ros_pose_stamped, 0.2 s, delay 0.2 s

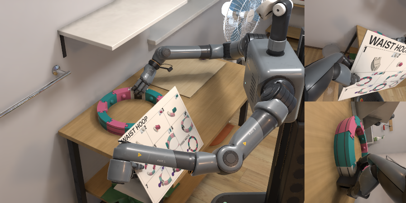R 601 -390 46, 62 -9 -78, 17 99 2, 59, tips 15 9 124, 27 84 124, 6 85 125, -15 78 121. L 580 301 148, -67 -55 -50, -74 44 51, 0, tips 17 -39 124, 24 -52 126, 6 -53 124, -13 -54 121. Camera 511 1409 1205, 1 -82 -57, -100 0 -2
right_pose: {position: {x: 0.6011, y: -0.3895, z: 0.0456}, orientation: {x: 0.084, y: 0.940, z: -0.021, w: 0.329}}
right_gripper: {position: 0.0590}
right_thumb: {thumb_x: 0.0148, thumb_y: 0.0089, thumb_z: 0.1235}
right_index: {index_x: 0.0269, index_y: 0.0840, index_z: 0.1244}
right_middle: {middle_x: 0.0056, middle_y: 0.0849, middle_z: 0.1247}
right_ring: {ring_x: -0.0154, ring_y: 0.0784, ring_z: 0.1210}
left_pose: {position: {x: 0.5804, y: 0.3012, z: 0.1485}, orientation: {x: 0.530, y: -0.685, z: 0.016, w: 0.500}}
left_gripper: {position: 0.0000}
left_thumb: {thumb_x: 0.0171, thumb_y: -0.0393, thumb_z: 0.1238}
left_index: {index_x: 0.0239, index_y: -0.0524, index_z: 0.1255}
left_middle: {middle_x: 0.0056, middle_y: -0.0533, middle_z: 0.1242}
left_ring: {ring_x: -0.0132, ring_y: -0.0540, ring_z: 0.1210}

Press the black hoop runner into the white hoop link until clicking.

right_pose: {position: {x: 0.6015, y: -0.3899, z: 0.0445}, orientation: {x: 0.084, y: 0.940, z: -0.021, w: 0.329}}
right_gripper: {position: 0.0656}
right_thumb: {thumb_x: 0.0148, thumb_y: 0.0052, thumb_z: 0.1235}
right_index: {index_x: 0.0271, index_y: 0.0877, index_z: 0.1243}
right_middle: {middle_x: 0.0056, middle_y: 0.0888, middle_z: 0.1248}
right_ring: {ring_x: -0.0154, ring_y: 0.0824, ring_z: 0.1210}
left_pose: {position: {x: 0.5807, y: 0.3006, z: 0.1487}, orientation: {x: 0.530, y: -0.684, z: 0.015, w: 0.500}}
left_thumb: {thumb_x: 0.0242, thumb_y: -0.0714, thumb_z: 0.1078}
left_index: {index_x: 0.0219, index_y: -0.0320, index_z: 0.1164}
left_middle: {middle_x: 0.0056, middle_y: -0.0453, middle_z: 0.1202}
left_ring: {ring_x: -0.0142, ring_y: -0.0509, ring_z: 0.1197}
